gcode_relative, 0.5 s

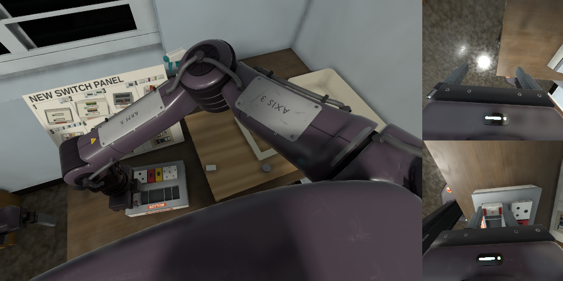R 343 154 73, 0 0 -100, 98 -18 0, 44. L 332 421 127, 0 0 -100, 0 -100 0, 110. Base. Head -20 60. Camera 117 -19 698, 47 -17 -87, -34 -94 0

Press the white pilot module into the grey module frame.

T1 G91 G1 X-1.3 Y-1.0 Z-4.4 A0.0 B0.0 C0.0 S34.3
